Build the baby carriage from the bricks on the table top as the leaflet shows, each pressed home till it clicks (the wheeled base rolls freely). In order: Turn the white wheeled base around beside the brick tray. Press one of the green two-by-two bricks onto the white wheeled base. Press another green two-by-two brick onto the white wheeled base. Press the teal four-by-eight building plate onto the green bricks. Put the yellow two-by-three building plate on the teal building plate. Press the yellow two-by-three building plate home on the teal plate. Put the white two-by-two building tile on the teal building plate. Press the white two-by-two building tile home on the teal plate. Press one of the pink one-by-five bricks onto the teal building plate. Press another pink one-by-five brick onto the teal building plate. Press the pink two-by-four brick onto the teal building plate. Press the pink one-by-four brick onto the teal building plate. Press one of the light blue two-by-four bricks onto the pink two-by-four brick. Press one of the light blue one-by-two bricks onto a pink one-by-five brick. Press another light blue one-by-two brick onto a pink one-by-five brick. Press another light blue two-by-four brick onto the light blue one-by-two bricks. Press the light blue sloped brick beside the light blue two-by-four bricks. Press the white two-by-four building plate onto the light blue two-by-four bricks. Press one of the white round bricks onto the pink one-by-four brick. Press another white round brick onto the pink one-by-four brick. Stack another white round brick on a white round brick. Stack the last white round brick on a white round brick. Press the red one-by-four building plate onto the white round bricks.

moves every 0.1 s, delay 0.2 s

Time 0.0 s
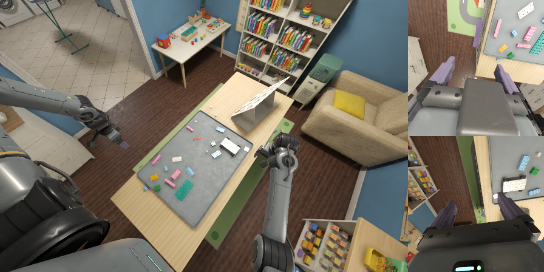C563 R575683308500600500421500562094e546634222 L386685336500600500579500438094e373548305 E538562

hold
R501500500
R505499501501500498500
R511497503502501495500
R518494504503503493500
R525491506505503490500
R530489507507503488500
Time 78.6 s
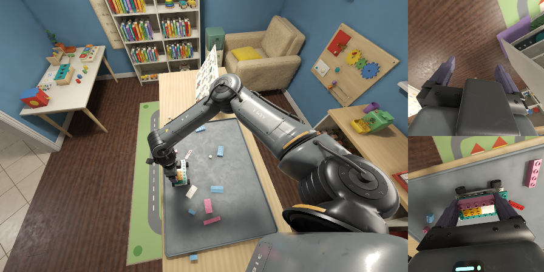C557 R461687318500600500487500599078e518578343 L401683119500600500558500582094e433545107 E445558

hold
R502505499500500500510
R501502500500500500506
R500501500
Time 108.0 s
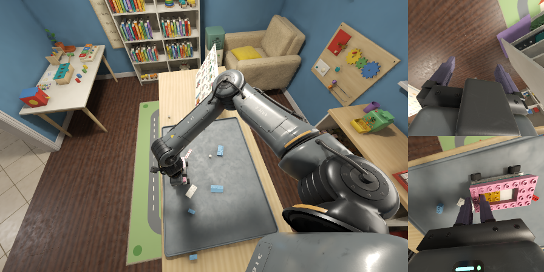C558 R469682308500600500486500599021e521574345 L401682119500600500558500582094e433544108 E445558

R513497550500496499500
R516500561500496500500
R518500565500496500500e534492511
R518500566500496500500e527492508
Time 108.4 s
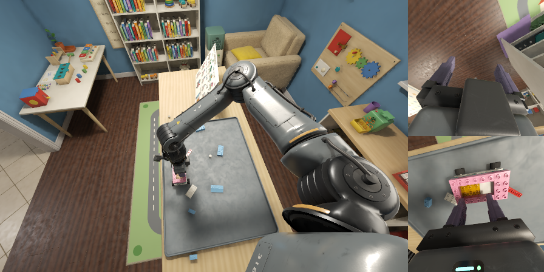C558 R473678325500600500481500598047e533570351 L401682119500600500558500582094e433544108 E445558

R517500567500496500500e521494506
R517503567500495500500
R517506566500495500500
R518515566500496500500
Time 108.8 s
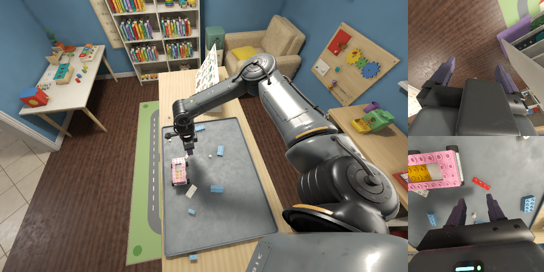C558 R481679355500600500475500597047e543568353 L401682119500600500558500582094e433544108 E445558

R517523565501496500500
R515526559501496500500
R512525550501496501500
R508518533
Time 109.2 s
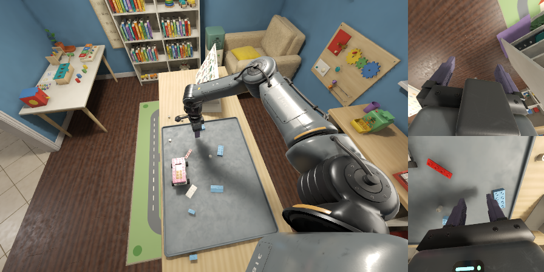C558 R489686384500600500469500595047e540574352 L401682119500600500558500582094e433544108 E445558

R504510516501499500500
R500504505
hold
R499500500500500500500
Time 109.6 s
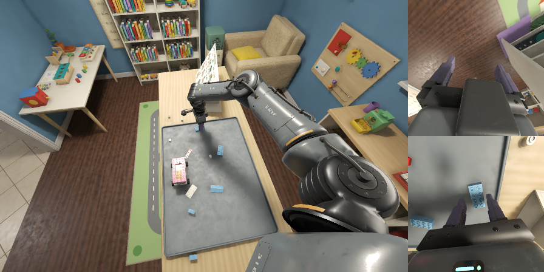C558 R493693397500600500466500594047e535580350 L401682119500600500558500582094e433544108 E445558

R500500500
hold
hold
hold
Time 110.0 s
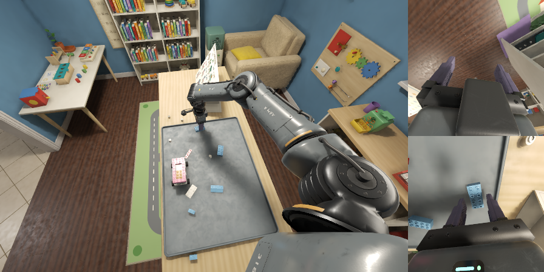C558 R492693397500600500466500594047e535580350 L401682119500600500558500582094e433544108 E445558

R499506500
R500512500
R500516499e491516492
R500516500500499500460
R500512500500499500460
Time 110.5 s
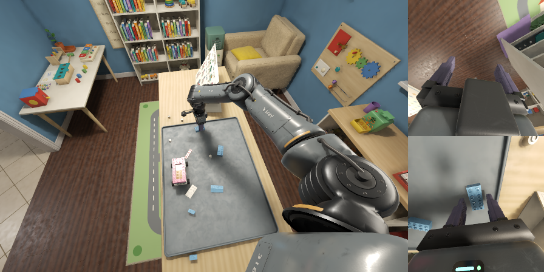C558 R492696397500600500466500594047e532584348 L401682119500600500558500582094e433544108 E445558

R501507500500500500460
R500501501500501500460
R500500501500500500469
hold
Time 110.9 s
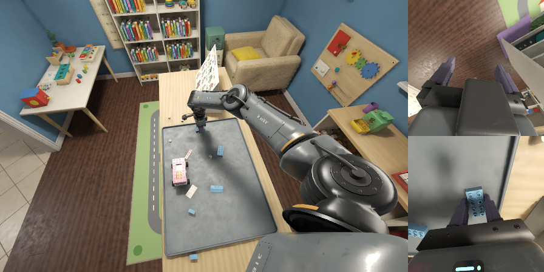C558 R492702397500600500465500594031e530589346 L401683119500600500558500582094e433546107 E445558

hold
hold
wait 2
R499497496500501500500
R496492490
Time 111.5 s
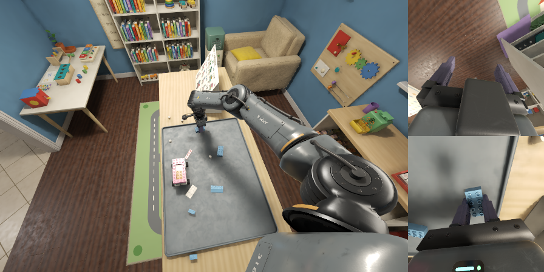C558 R492702397500600500465500594030e530589346 L401683119500600500558500582094e433546107 E445558

R489481477500502500500
R483469462500504500500
R478461450500505500500
R476459442499506500500
